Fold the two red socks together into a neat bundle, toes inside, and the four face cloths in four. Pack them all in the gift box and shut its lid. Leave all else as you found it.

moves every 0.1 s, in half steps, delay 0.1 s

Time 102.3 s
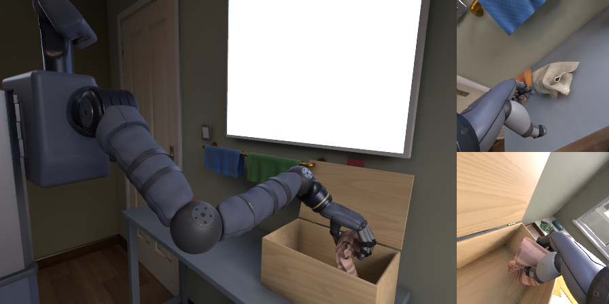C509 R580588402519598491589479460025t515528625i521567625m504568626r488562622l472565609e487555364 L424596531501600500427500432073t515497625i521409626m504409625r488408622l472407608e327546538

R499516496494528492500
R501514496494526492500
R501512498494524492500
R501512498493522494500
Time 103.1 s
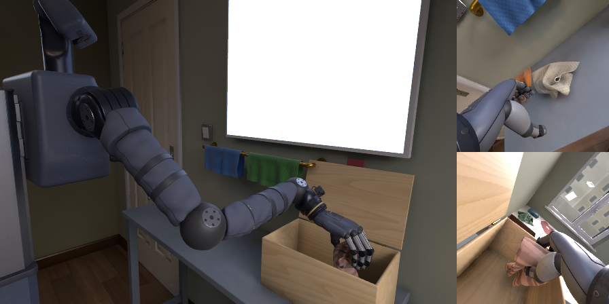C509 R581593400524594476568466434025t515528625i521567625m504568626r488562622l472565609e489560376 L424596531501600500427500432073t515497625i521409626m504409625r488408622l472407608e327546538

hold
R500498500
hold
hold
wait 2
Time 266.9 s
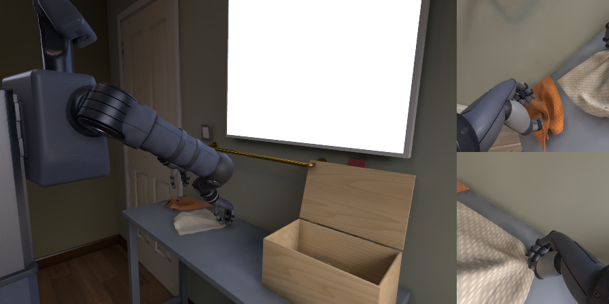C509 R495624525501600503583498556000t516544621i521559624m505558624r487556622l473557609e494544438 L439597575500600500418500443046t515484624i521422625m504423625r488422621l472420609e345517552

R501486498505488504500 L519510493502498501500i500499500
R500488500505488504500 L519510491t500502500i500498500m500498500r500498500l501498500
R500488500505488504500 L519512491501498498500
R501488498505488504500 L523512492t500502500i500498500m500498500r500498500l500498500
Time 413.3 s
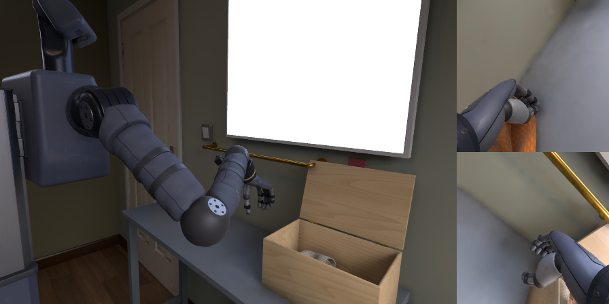C509 R525583464503600502571497570051t514514624i521580625m504580626r487580622l472582610e491554369 L456624558504600502403504475000t515454623i522449625m505450624r487453622l473451609e365532545

L511508462
L511508462
L513508462
L513508462
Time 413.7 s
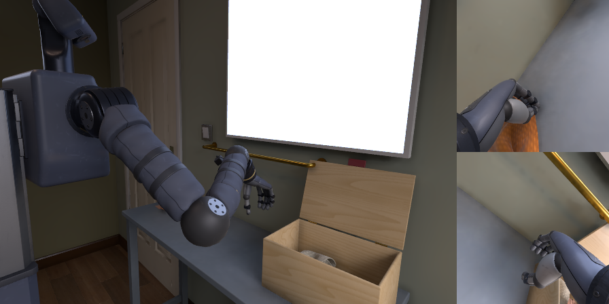C509 R525584464503600502571497570051t514514624i521580625m504580626r487580622l472582610e491554369 L459624550504600502403504475000t515454623i522449626m505450624r487453622l473451609e365536544

L513508462
L515508465
L515508465
L514508467
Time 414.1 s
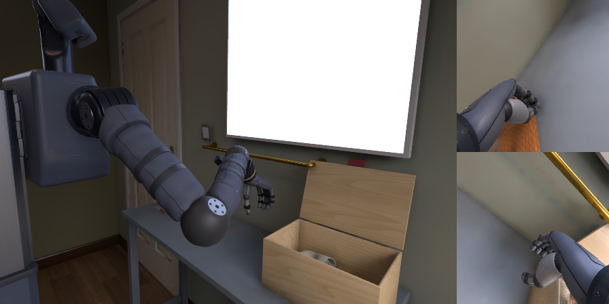C509 R525583464503600502571497570051t514514624i521580625m504580626r487580622l472582610e491554369 L462624543504600502403504475000t515454623i522449626m505450624r487453622l473451609e366539542

L513508469
L513508469
L513506470
L512508472
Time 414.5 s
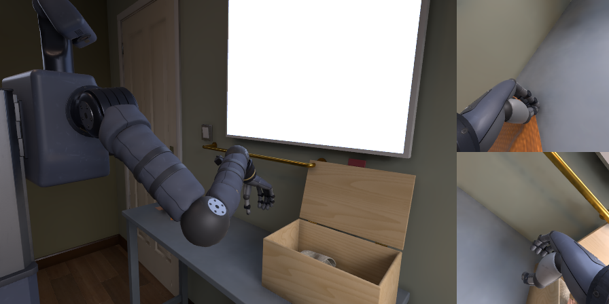C509 R525583464503600502571497570051t514514624i521580625m504580626r487580622l472582610e491554369 L465624537504600502403504475000t515454623i522449626m505450624r487453622l473451609e368541540

L512508474
L511506476
L510506480
L506508485
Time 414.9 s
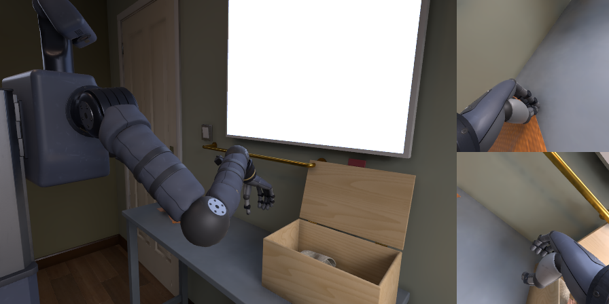C509 R525583464503600502571497570051t514514624i521580625m504580626r487580622l472582610e491554369 L468624532504600502403504475000t514454623i522449626m505450624r487453622l473451609e371543538

L503508490
hold
hold
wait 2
R493502510502502501500 L498498499t502488495i498509496m500503499
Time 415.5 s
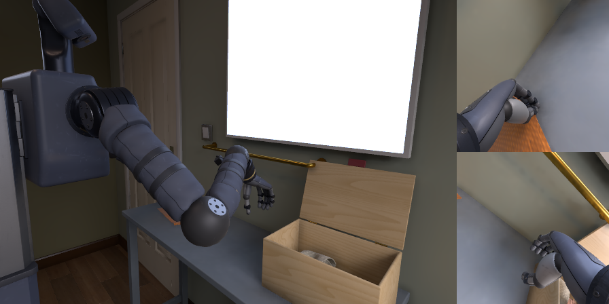C509 R525583464503600502571497570051t514514624i521580625m504580626r487580622l472582610e491554369 L469624530504600502403504475000t514454623i522449626m505450624r487453622l473451609e372544537

R486504519 L498490501498498501500t502489495m500502499
R482504526501502502500 L498480506t502493497i499506497m500501499r500498500l499498500
R479504527 L498476508499498502500t501502500i499500499m500497500r500493500l500495500
R476504531502502501500 L495478509499498502500t501509502i500494500m500494501r500492500l499491500
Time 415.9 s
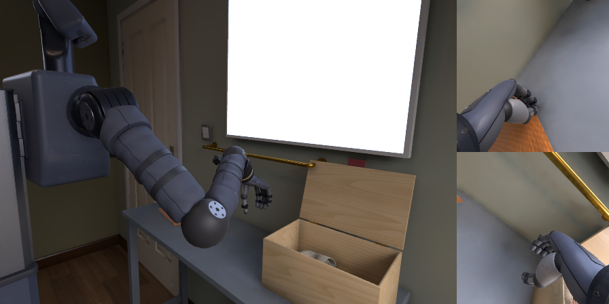C509 R522584468502600503572497569051t514514624i521580625m504580626r487580622l472582610e490557372 L469622531503600501404503474000t514455623i522448626m504449624r487453622l473451609e371543538

R476506532502502501500 L494478513498496499500i500495500r500492500l500493500
R473508536502502501500 L493480517498496499500t501508501i500495500m500494500r500493500l500493500
R470510539501502502500m500501500r500501500l500501500 L491480518498496499500t500505500i500496500m500496500r500495500l500494500
R469510541501504502500 L487478521498496499500t500504500i499497500m500496500r500496500l500495500
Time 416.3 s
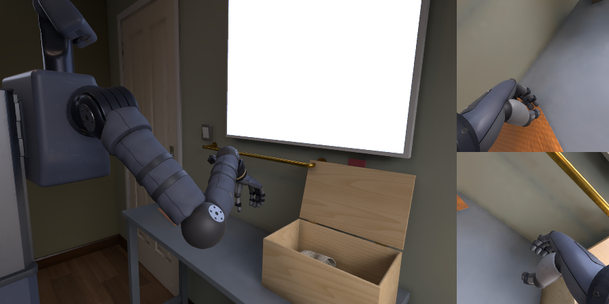C509 R517586475501600504573496568051t515514624i521580625m504580626r487580622l472582610e488561379 L468617533503600500404503471005t515463624i522443625m504443625r487443622l472442609e369540540

R467510540i500501500 L484476527498496499500t500504500i500496500m500496500r500496500l500495500
R465512542502504501500 L483478530498494499500t500503500i500497500
R464514544503504503500t500499500 L480480534498494499500t500504500i500496500m500497500r500496500l500496500
R464514546 L479482536498494499500m500497500e477476516
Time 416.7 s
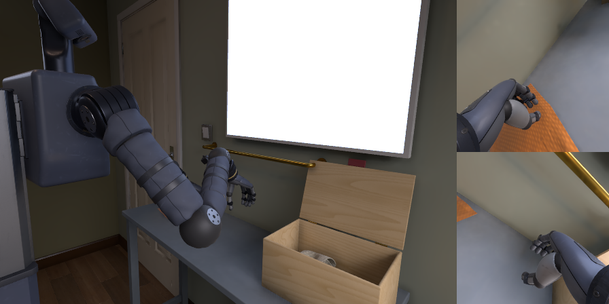C509 R509588484500600505575497566052t515514624i521580625m504581626r487581622l472583610e485566389 L465612539504600499405503468015t515468624i521438625m504438625r487438622l472435609e365537543

R464514546502502501500r500501500 L476484539498494499500t500504500i500496500m500496500r500496500l500496500
R463516547502504501500 L476488539496494499500
R461516549502504501500t501499500i500501500m500501500l501501500 L477490537496494499500t500504500i500496500m500496500r500496500l501496500
R461516549504504501500 L476494539498494499500t500503500
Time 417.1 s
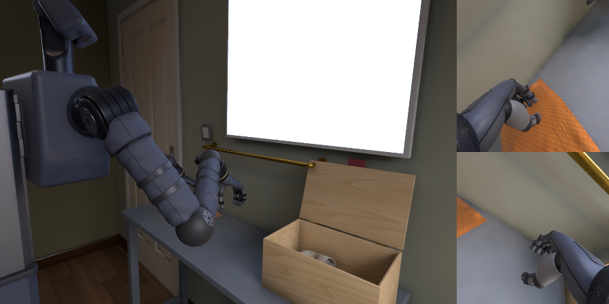C509 R501591495498600507576497565053t514513624i521581625m504581626r487582622l472583610e481571399 L460609547504600497407503463023t515472624i521434625m504434625r487434622l472431609e359533546

R463514549503504503500i500501500 L477498537498494499500t500504500i500496500m500496500r500496500l500496500
R461516549501504502500t500499500 L477500537496494499500t500504500i500497500r500497500
R461516549502504501500i500501500m500501500r500501500e478506546 L476500539496494499500t500504500i500496500m500496500r500496500l500496500
R463516549502504501500 L475500541498494499500t500504500i500497500m500497500r500496500l500496500
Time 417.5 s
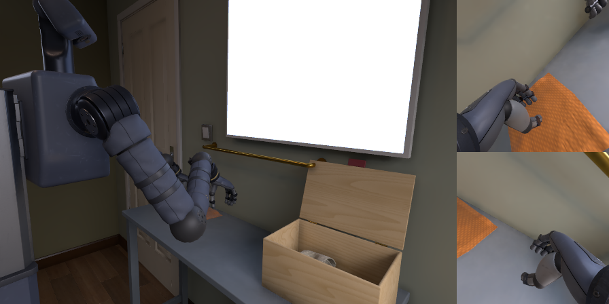C509 R493595506497600509578497562054t515512624i521582625m504582626r487582622l473584610e475574409 L454608556505600495409503459032t515476624i521430625m504430625r487429622l472427609e355531547

R463518549502504501500t500499500l500501500 L474500538498494499500t500504500i500496500m500496500r500496500l500496500
R463518547504504501500 L474500538497494497500t500504500i500496500m500496500r500496500l500497500
R464516546504504501500e489496538 L474500538497494497500t500504500i500496500m500496500r500497500l500497500
R464518546501504502500e508484538 L477500535498494499500t500504500i500497500m500497500r500497500l500497500
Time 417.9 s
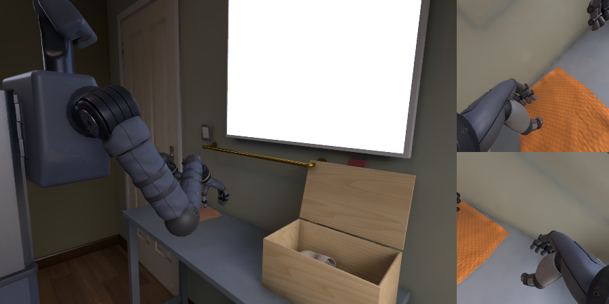C509 R484599517497599511580496559056t515511624i521582625m504582626r487583622l473585610e469575419 L449608564507600493411503455041t515481624i521425625m504425625r487424622l472423609e350530548

R469518543r500501500e503484538 L480500534498494499500t500504500i500497500m500497500r500497500l500496500
R470520539502502501500e488492534 L480500532498494499500i500497500r500497500
R468520538502504501500 L481500528498494499500t501503500i500497500m500497500r500497500l500497500
R471520535 L484500525498496499500
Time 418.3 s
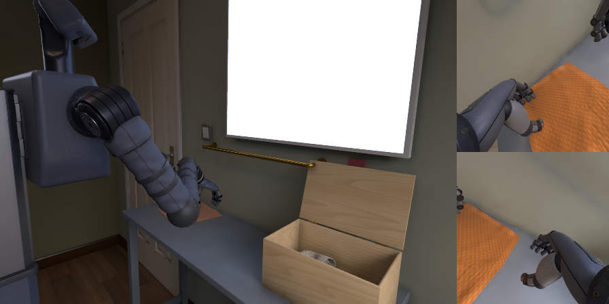C509 R477603527496599511582497558056t515511624i521582625m504582626r487583622l473585610e469572428 L444608572508599492413503451049t514485624i521421625m504421625r487421622l472418610e347529549

R473524534502502501500 L485504523498496499500t500502500i500498500m500498500r500498500l500498500
R476526531 L487512521498496499500e500498500
R479524527501502502500 L491518516498496499500t500502500i500498500m500498500r500498500l500499500e504502499
R482522524501502502500 L492522514498496499500e505508497
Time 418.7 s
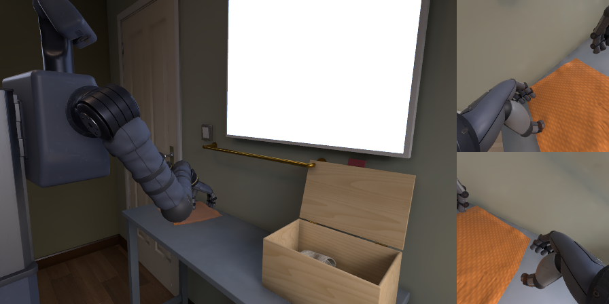C509 R471608534496599512583497556056t515511624i521582625m504582626r487583622l473585610e463572434 L441610577509599490415503448054t515487624i521419625m504419625r487418622l472416610e346528549

R483522522 L492524512l500499500
R484520520502502501500 L492520512500498500500
R487518517e497494516 L495518509
R493510508e506494508 L496510505500498500500
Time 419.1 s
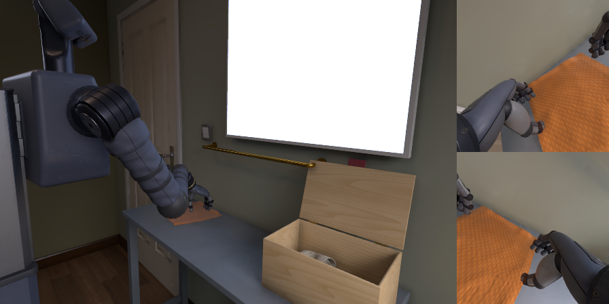C509 R467613540494599513584497555056t515511624i521582625m504582626r487583622l473585610e459571439 L439614580509599489416502446056t515489624i521417625m504417625r487417622l472415610e347530548

L499502502
hold
hold
R501504498 L500504500
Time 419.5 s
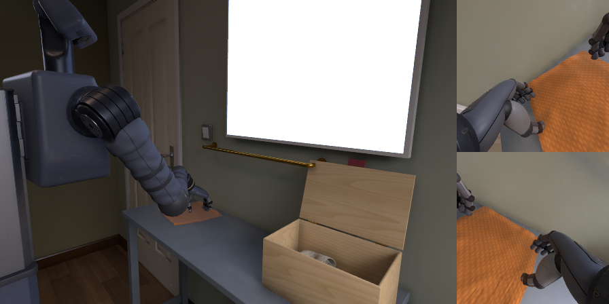C509 R466615541494599513584497554056t515511624i521582625m504582626r487583622l473585610e460570440 L439616581509599489416502445056t515489624i521417625m504417625r487417622l472415610e348531548

R501510498 L500510500
R502516499 L502512501
R503518497 L502514501
R501518496 L502516499
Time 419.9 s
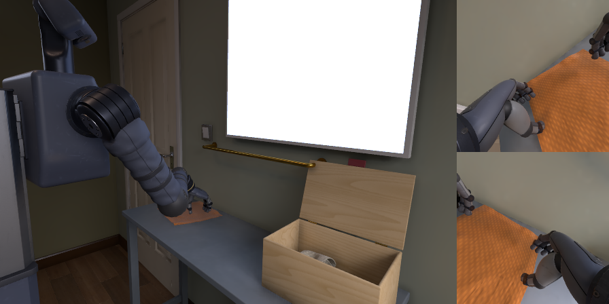C509 R466617541494599513584497554056t515511624i521582625m504582626r487583622l473585610e459570440 L439617581509599489416502445056t515489624i521417625m504417625r487417622l472415610e349532547

R501518496501500498500 L502516499501500498500
R501518498 L502516501
R501518498 L502514501
R501516498 L502512501
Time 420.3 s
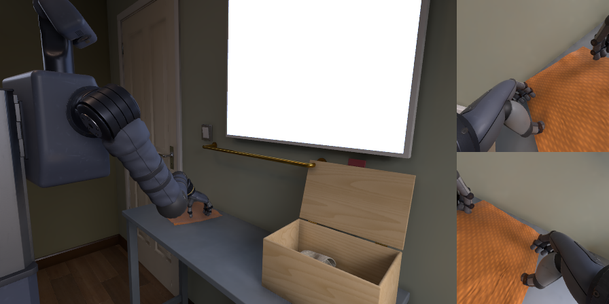C509 R467621540495599514584497554056t515511624i521582625m504582626r487583622l473585610e459571439 L439621581510599490416503445056t515489624i521417625m504417625r487417622l472415610e350534546

R501512498 L500510500
R501506498 L501506498
L500502500502502499500
hold
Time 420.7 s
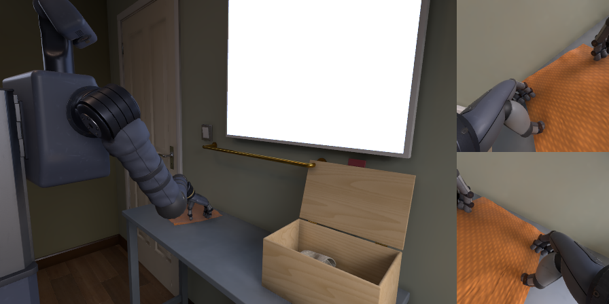C509 R467623540495599514584497555056t515511624i521582625m504582626r487583622l473585610e458571439 L439623581510599490416503445056t515489624i521417625m504417625r487417622l472415610e351536546

L500500500500500500500
hold
hold
R500502500 L500500500
R500504500 L500502500
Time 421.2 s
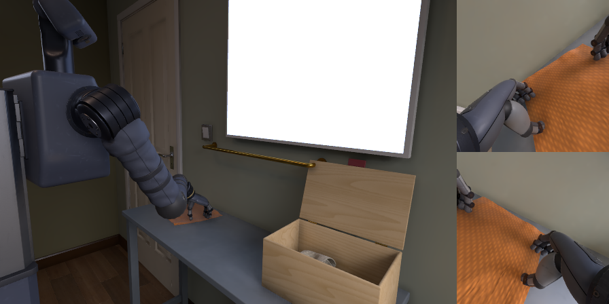C509 R467623540495599514584497554056t515511624i521582625m504582626r487583622l473585610e458571439 L440623581511599490416504446056t515489624i521417625m504417625r487417622l472415610e351536546

R500506500 L500504500
R500506500m500501500 L500504500
hold
Rt500501500m500500499r500497500l500497500 L500504500t500499500r500503500l501503500
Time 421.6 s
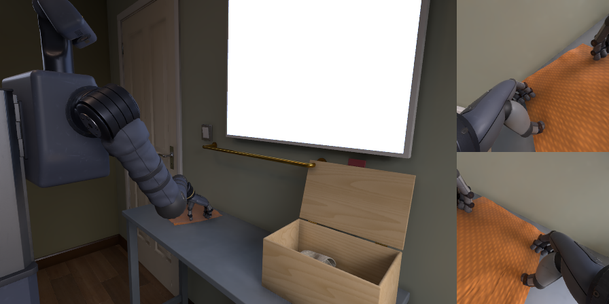C509 R467624540495599514584496554056t515511624i521582625m504582625r487583622l473585610e458571439 L440624581511599490416504446056t515489624i521417625m504417625r487417622l472415610e351536546

Rt500508500i500496500m500497500r500493500l500493500 L500506500t500491500i500504500m500502500r500506500l501506500
Rt501516498i500492499m500495499 Lt501484499i499508500m500504500
Rt501522497i500489499m500494499 Lt501478497i499511499m500506499
Rt501519497i500490499m500493499r500496500l500496500 Lt501481496i500510498m500507499r500504500l500504500
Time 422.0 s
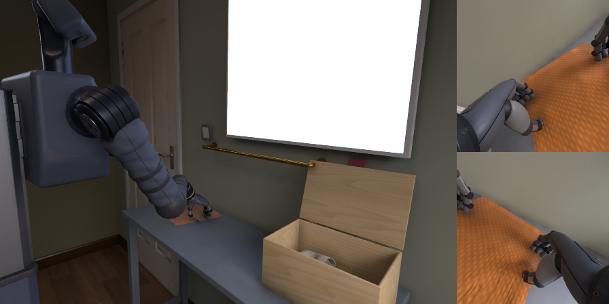C509 R467624540495599514584497555042t516520624i521577625m504579625r487577622l473579610e458571439 L439624581510599490416503446043t516479624i521423625m504420625r487422622l473420610e351536546

Rt500509499m500493500r500494500l500494500 Lt500490498i500507499m500507499r500506500l500507500
R498504499t500500501r500493500l500493500 L501504498t500500501m500505500r500507500l500507500
R498506499t499496501i500498500m500495500r500493500l500493500 L499504498t499505502i500501501m500503501r500506500l500506500
Rt499495502i500499501m500497501r500494500 Lt499505502m500502501r500505500l500504500
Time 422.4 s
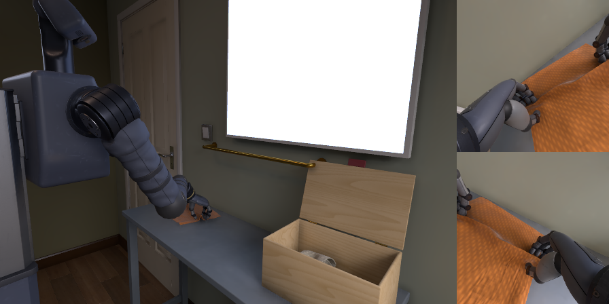C509 R467624540496599514584496554023t516532622i521569624m504572624r487570622l473572610e458571439 L440624581511599491416504446023t516467622i521431624m504427624r487429622l473427610e352537545

Rt499495501i500500501l500497500 L498506499t500504501m500502501l500503500
Rm500498501r500497500l500498500 Lt500504501r500503500l500503500
Rr500497500l500497500
hold
Rt500496501i500501500m500501501r500502500l500501500 Lt500505501i500498500r500498500l500498500
Rt500493501i500504500m500504501r500508500l500508500 Lt499508501i500496500m500498500r500494500l500494500
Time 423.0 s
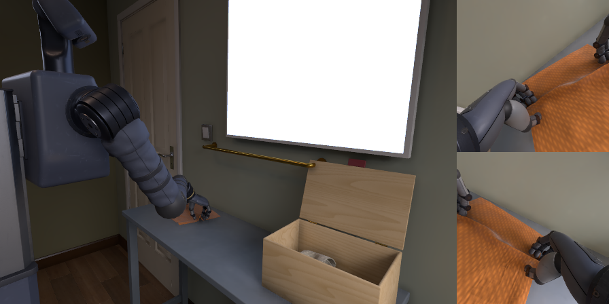C509 R467624540496599514584496554025t515528623i521568625m504569625r487564622l472566610e458571439 L440624581511599491416504446026t516471623i521431625m504428625r487434622l473432610e352537545

Rt500491501i500506500m500506501r500510500l500510500 Lt499510501i500494500m500497500r500491500l500491500
Rt500491501r500509500l500509499 L498508499t499510501i500496501m500497501
R500506500t499491501i500503500m500506501 Lt500510501m500497501
Rt499492501m500505501l500502500 Lt500509501m500497501
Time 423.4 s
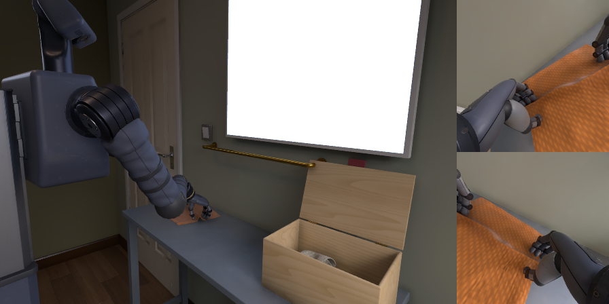C509 R467624540496599514584496554035t516523624i521574625m504572625r487574622l472576609e458571439 L440624581511599491416504446035t515476624i521426625m504426625r487426622l473424610e352537545

Rt499493500 Lt499509501
Rt500498500m500502500r500496500l500497500 Lt499503501i500502500m500499501r500504500l500503500
Rt500508499i500497500m500498500r500494500l500494500 Lt500494500i500505499m500502500r500507500l500506500
Rt501517497i500493499m500496499 L496508499t500487498i500508498m500504499
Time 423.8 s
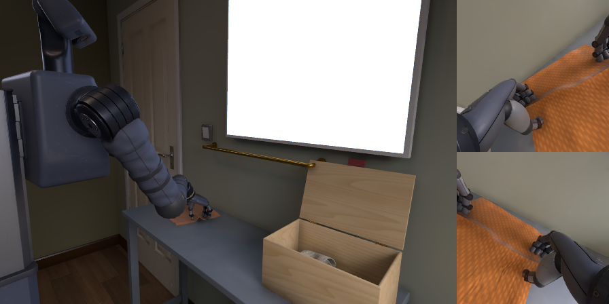C509 R467624540495599514584496554041t515519624i521575625m504576625r487574622l472576609e458571439 L440624581511599490416504446039t515480624i521426626m504425626r487427622l473425610e352537545

Rt501522495i500490498m500494499 L498508499t501482496i500509498m500506498l500504500
Rt501517496i500492498m500494499r500498500l500498500 L500506500t501484496i500507499m500506499r500502500l500503500
Rt501510498i499494499m500494500r500497500l500497500 Lt501489497i500506499m500505500r500502500l500503500
R499506498t500504500m500495500r500496500l500496500 L498504499t500497500i500503500r500503500l500504500
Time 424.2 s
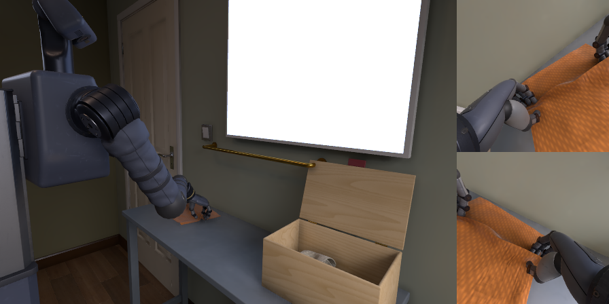C509 R467624540496599514584496554014t516539620i521565623m504571624r487569622l472572609e458571439 L440624581511599490416504446016t516464621i521435624m504430624r487432622l472430610e352537545

Rt500498502i500499501r500496500l500496500 Lt499502501i500501500r500504500l500504500
R498508499t499495502i500501501r500496500l500496500 L498506499t499505502i500499501r500504500
Rt499494502m500499501r500497500l500496500 Lt499506502l500503500
Rt499495502 Lt499505502i500498501m500501501
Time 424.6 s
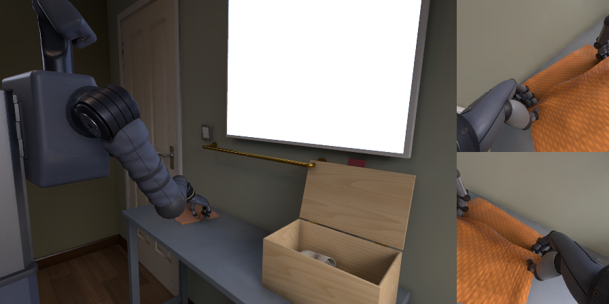C509 R467624540496599514584496554010t516540621i521563624m504567624r487565622l472567609e458571439 L440624581511599491416504446012t516462621i521438624m504433624r487436622l472434610e352537545

Rt500495502i500501501r501500500l501500500 Lt500505501m500500501r500499500l500499500
Rt499492502m500499501r500502500l500503500 Lt499506502m500501501r500497500l500497500
Rt500500501m500501501r500499500l500499500 L499508498t500500501m500499501r500501500l500500499
Rt500507498i500496499m500499500 Lt500492498i500504499m500501500
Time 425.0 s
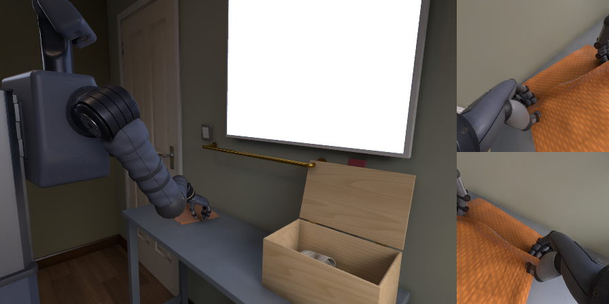C509 R467624540496599514584496554016t515534623i520565625m504566624r488564622l472566609e458571439 L440624581511599491416504446018t515468623i521436625m504434624r487436622l472434610e352537545

Rt501510497 L499508498t501486495i500508498m500502499l500502500
Rt501509497i500495499m500497500r500498500 Lt501486495i500508498m500503499l500501500
Rt501510496i500494498m500496500 Lt501490497m500503500r500501500
Rt501508497l500499500 Li500505499l500501500
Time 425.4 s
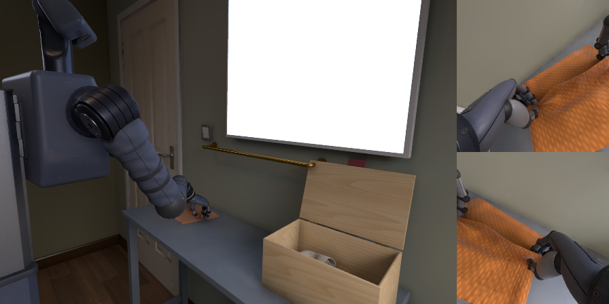C509 R467624540496599514584496554004t516543621i520560624m504564624r487562622l472564609e458571439 L440624581511599491416504446004t516457620i521441624m504436623r487438621l472436609e352537545

Rt501508497i500495498m500497500r500499500 Lt501492497m500502500r500501500l500501500
Rl500499500 L498506499i500507498m500503500r500502500l500502500
R498508499r500499500l500499500 Lt501491497
R498510499t500508497i500494498m500498500
Li499507498m500503500r500501500l500501500
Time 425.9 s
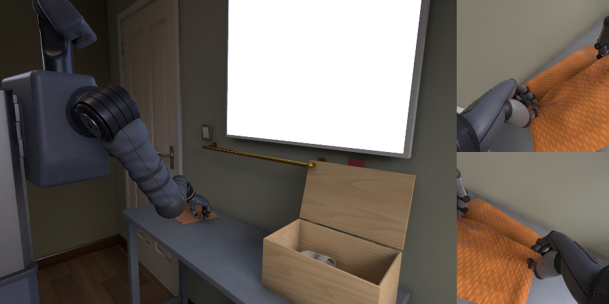C509 R467624540496599514584496554002t517544621i521560624m504562623r487560621l472562609e458571439 L440624581511599491416504446003t516457621i521440624m504437624r487440621l472438609e352537545

Li499508498r500501500l500501500
R498508499 L498508499t501491496l500501500
Rm500498500l500499500 Lt501490496m500503499r500501500l500501500
Li500509497m500503499r500501500l500501500
hold
Lr500501500
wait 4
R498502499 L498500499
R499494498 L498490499
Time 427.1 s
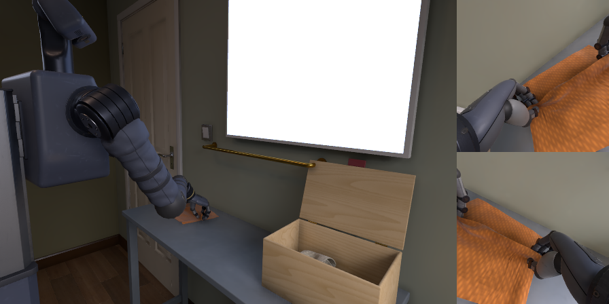C509 R467624540496599514584496554002t517544621i521560624m504562623r487560621l472561609e458571439 L440624581511599491416504446003t516457621i521441625m504438624r487442621l472440609e352537545

R500484500r500499500 L500482500m500504499
R500476500t500508497 L501474498l501501500
R500472500 L501470496t501489496
R501472498 L501470498499500502500r500501500
